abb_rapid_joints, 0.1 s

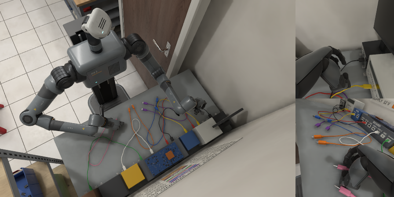R joints 7 65 -40 125 -121 45 -165, 331 -79 2, -23 18 -96, 78 62 -7, 9, tips 17 29 107, 26 64 108, 6 44 75, -13 40 66. L joints 21 24 -4 95 -13 -110 115, 578 431 120, 38 5 -92, 33 -94 9, 13, tips 17 -26 108, 26 -67 109, 6 -44 74, -13 -40 67. Torso joints 696. Base. Camera 674 -149 1342, -26 25 -93, 53 84 7
T_ROB_R: MoveAbsJ [7.1,64.9,-40.0,125.3,-121.2,45.3,-165.1], vmax, fine, tool0;
T_ROB_R: g_MoveTo 8.9;
T_ROB_R: Set_thumb [17.0,28.6,107.5];
T_ROB_R: Set_index [25.6,64.4,108.5];
T_ROB_R: Set_middle [5.6,43.7,74.6];
T_ROB_R: Set_ring [-13.1,40.0,66.5];
T_ROB_L: MoveAbsJ [21.5,23.9,-4.2,95.2,-13.5,-109.9,115.0], vmax, fine, tool0;
T_ROB_L: g_MoveTo 12.8;
T_ROB_L: Set_thumb [16.8,-26.0,107.8];
T_ROB_L: Set_index [25.8,-66.8,109.0];
T_ROB_L: Set_middle [5.6,-43.8,74.4];
T_ROB_L: Set_ring [-13.1,-40.3,66.5];
Set_torso [695.9];
Set_base [0.0,0.0,0.0];

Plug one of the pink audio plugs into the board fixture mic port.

T_ROB_R: MoveAbsJ [7.9,65.0,-41.2,124.9,-121.6,44.6,-164.6], vmax, fine, tool0;
T_ROB_R: g_MoveTo 9.0;
T_ROB_R: Set_thumb [17.1,28.5,107.5];
T_ROB_R: Set_index [25.4,64.5,108.5];
T_ROB_R: Set_middle [5.6,43.9,74.7];
T_ROB_R: Set_ring [-13.2,40.0,66.5];
T_ROB_L: MoveAbsJ [21.5,23.9,-4.1,95.2,-13.5,-109.9,114.9], vmax, fine, tool0;
T_ROB_L: g_MoveTo 13.0;
T_ROB_L: Set_thumb [16.1,-25.8,107.5];
T_ROB_L: Set_index [25.8,-66.5,109.0];
T_ROB_L: Set_middle [5.6,-43.5,74.0];
T_ROB_L: Set_ring [-13.2,-40.3,66.6];
